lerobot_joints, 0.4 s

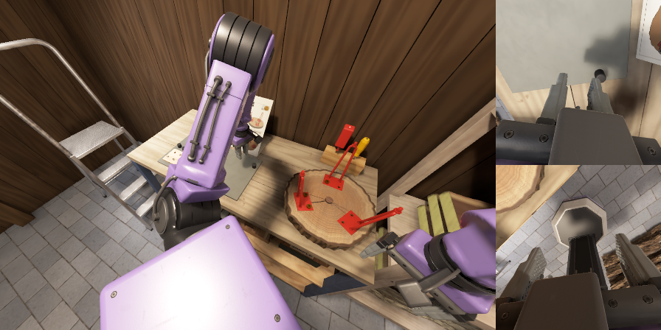R joints 139 27 66 119 104 87 -129, 356 -44 277, 0 0 -100, 0 -100 0, 94. L joints 144 14 -45 110 40 -43 43, 356 539 121, 2 0 -100, 98 18 2, 29. Torso joints 792. Base. Head 58 49. Camera 92 66 665, 35 56 -75, 85 -53 0
{"right_j1.pos": 139.3, "right_j2.pos": 27.2, "right_j3.pos": 65.5, "right_j4.pos": 119.1, "right_j5.pos": 104.2, "right_j6.pos": 87.0, "right_j7.pos": -129.2, "right_grip.pos": 100, "left_j1.pos": 144.0, "left_j2.pos": 14.1, "left_j3.pos": -45.2, "left_j4.pos": 110.1, "left_j5.pos": 40.0, "left_j6.pos": -43.4, "left_j7.pos": 43.4, "left_grip.pos": 31, "t1.pos": 791.7, "forward.pos": 0.0, "left.pos": 0.0, "turn_left.pos": 0.0, "pan.pos": 58.1, "tilt.pos": 48.9}

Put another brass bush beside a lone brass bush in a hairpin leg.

{"right_j1.pos": 139.3, "right_j2.pos": 27.2, "right_j3.pos": 65.5, "right_j4.pos": 119.0, "right_j5.pos": 104.2, "right_j6.pos": 87.1, "right_j7.pos": -129.2, "right_grip.pos": 100, "left_j1.pos": 144.9, "left_j2.pos": 26.1, "left_j3.pos": -60.0, "left_j4.pos": 106.1, "left_j5.pos": 43.1, "left_j6.pos": -44.5, "left_j7.pos": 47.6, "left_grip.pos": 31, "t1.pos": 791.8, "forward.pos": 0.0, "left.pos": 0.0, "turn_left.pos": 0.0, "pan.pos": 58.0, "tilt.pos": 48.9}
